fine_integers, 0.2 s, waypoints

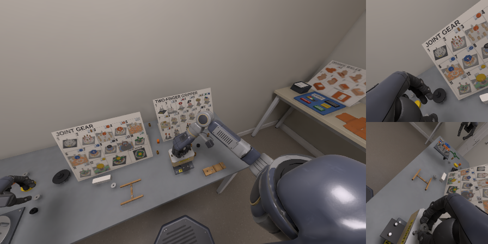R 414 -133 152, 0 1 -100, -1 100 1, 11, tips 16 34 123, 24 61 125, 7 60 124, -10 41 59, -22 40 54. L 405 439 252, 17 3 -98, -97 -18 -17, 25, tips 15 -27 125, 24 -67 126, 6 -67 126, -10 -41 66, -22 -39 60. Base. Head -20 46. Camera 109 -27 725, 65 -24 -72, -34 -94 0
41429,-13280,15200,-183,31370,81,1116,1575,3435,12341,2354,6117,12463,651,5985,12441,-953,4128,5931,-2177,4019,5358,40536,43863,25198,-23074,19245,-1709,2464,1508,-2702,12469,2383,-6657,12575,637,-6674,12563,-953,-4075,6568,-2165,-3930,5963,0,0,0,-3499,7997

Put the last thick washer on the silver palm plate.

40764,-14170,14406,-182,31203,409,0,1522,3793,12248,2326,5961,12423,647,5813,12369,-964,4044,6040,-2157,4021,5343,40503,43770,25271,-22896,19379,-1743,2502,1437,-2688,12469,2381,-6661,12574,634,-6692,12561,-953,-4074,6531,-2151,-3931,5972,9,31,1,-3496,7997
